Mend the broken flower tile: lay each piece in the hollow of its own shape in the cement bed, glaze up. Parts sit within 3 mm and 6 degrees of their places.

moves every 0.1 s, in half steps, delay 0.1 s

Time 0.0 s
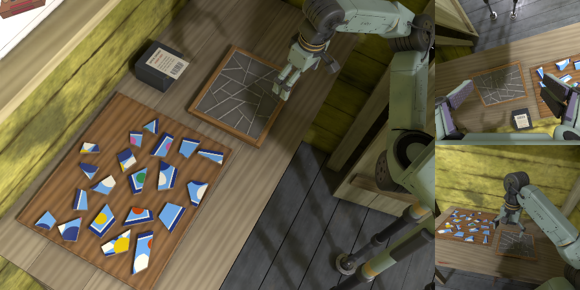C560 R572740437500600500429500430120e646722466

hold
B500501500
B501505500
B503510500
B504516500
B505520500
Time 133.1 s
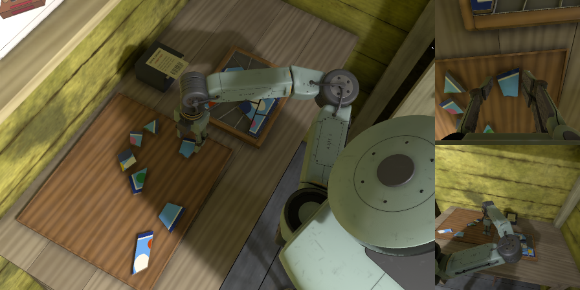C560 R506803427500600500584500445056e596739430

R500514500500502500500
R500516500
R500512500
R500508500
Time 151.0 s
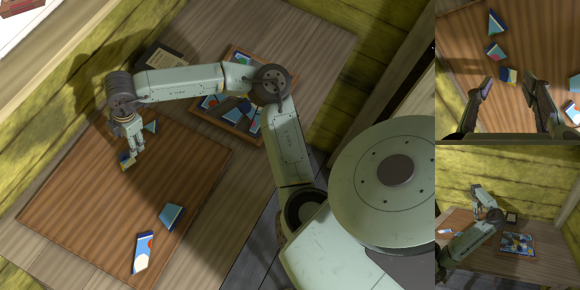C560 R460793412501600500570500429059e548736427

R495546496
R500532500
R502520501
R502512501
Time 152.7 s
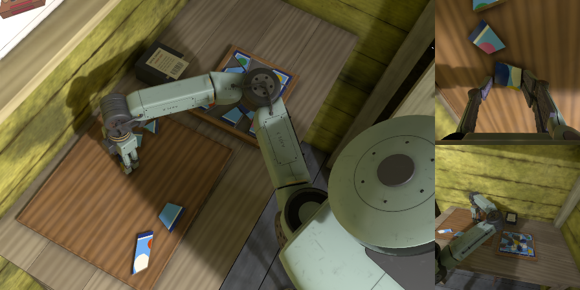C560 R459807411500600500569500428059e547742429

R500502500500500500487
R500500500
hold
hold
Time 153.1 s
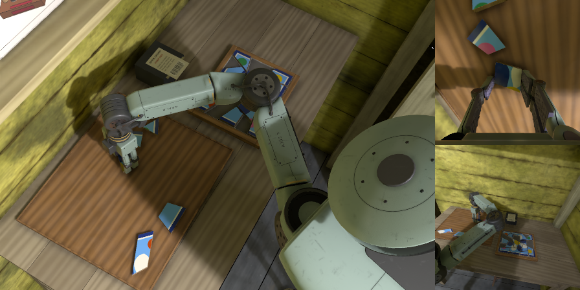C560 R459807411500600500569500428051e547742429

hold
hold
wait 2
R500492500
R500484500
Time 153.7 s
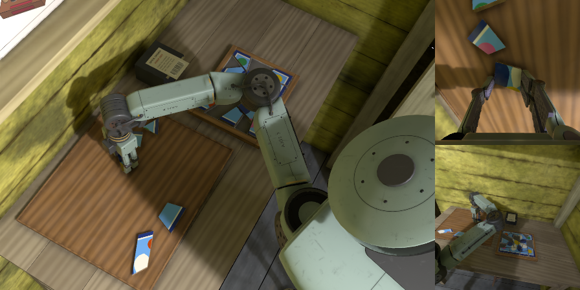C560 R459807411500600500569500428051e547741429

R507474505500496500500
R518468514500488500500
R542466534500474500500
R566470555500458500500
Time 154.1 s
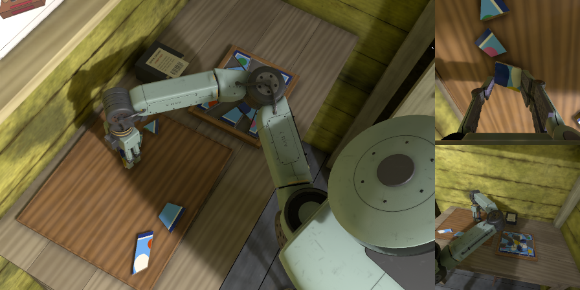C560 R463800414499600500576501435051e552739430

R587478572499444497500e591514522
R597486580499436497500
R601494586501434498500
R605498588500432500500
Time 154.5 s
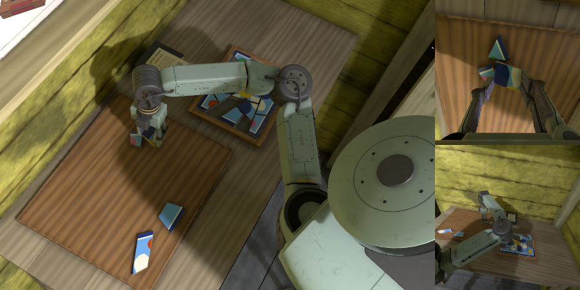C560 R483797431500600500597500475051e573742434

R604500585500432500500
R604500585501432498500
R602500584501432498500
R604500585501430498500
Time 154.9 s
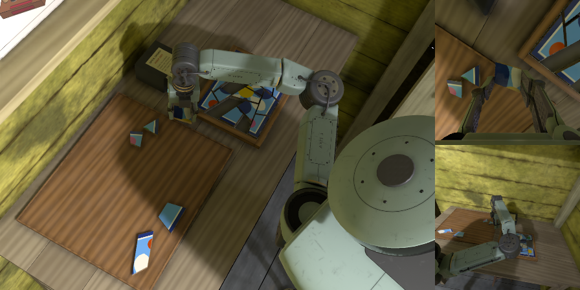C560 R505797449500600500597500524051e593748433

R604500585500430500500
R604500585500432500500
R600502584501434498500e555506481
R595506579501436498500e547494480
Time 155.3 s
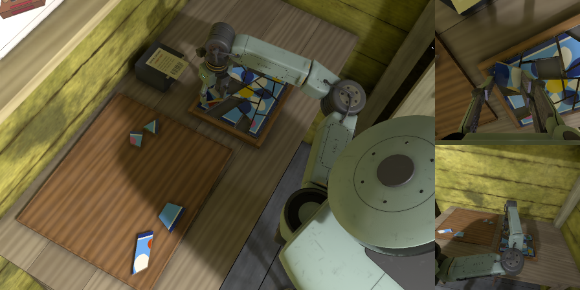C560 R527797467500600499574501568051e608752430

R574508562503450499500
R554510543503464499500
R534512529501476498500
R519514516500484500500
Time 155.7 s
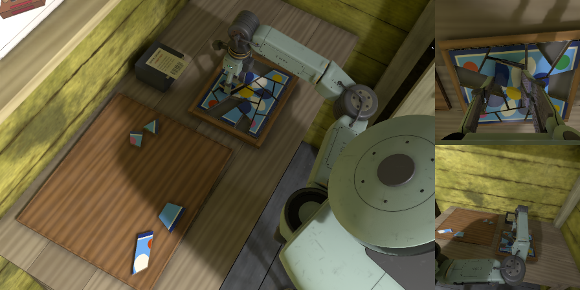C560 R540799478500600500551500586051e613752428

R510512508
R504510501
R500506500
R500506500
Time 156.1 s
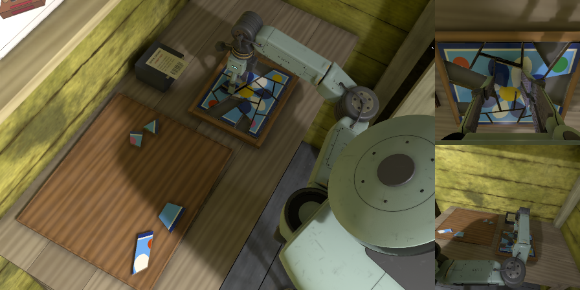C560 R541801479500600500548500588051e614754427

hold
hold
hold
R498504499
R497510501
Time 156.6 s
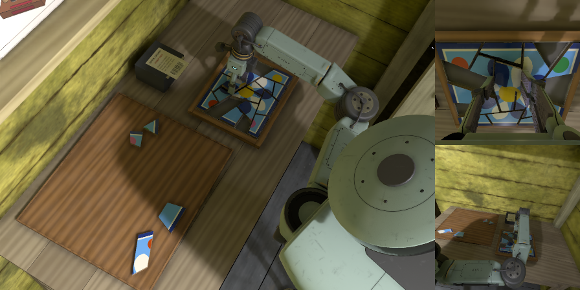C560 R541802479500600500548500588051e614754427

R499510502
R500506500
hold
hold
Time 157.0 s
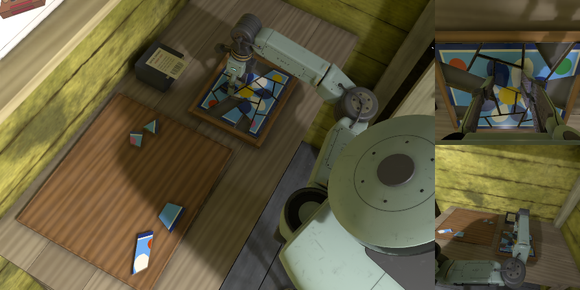C560 R541804479500600500548500588051e614755428

hold
R500500500500500500510
R500500500500500500504
hold
hold
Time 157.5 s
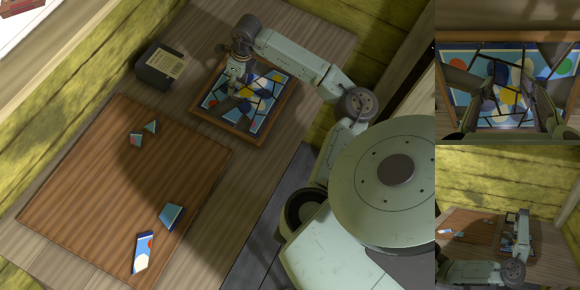C560 R541804479500600500548500588055e614755428

hold
hold
R500492500
R500482500
R500470500
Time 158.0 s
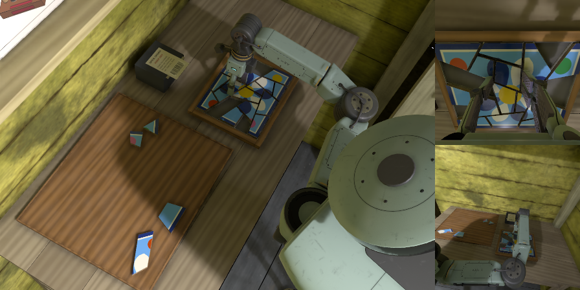C560 R541802479500600500548500588055e614754427

R496458499500500500497
R481438488500508500500
R458424475500520500500
R427432457500534500500
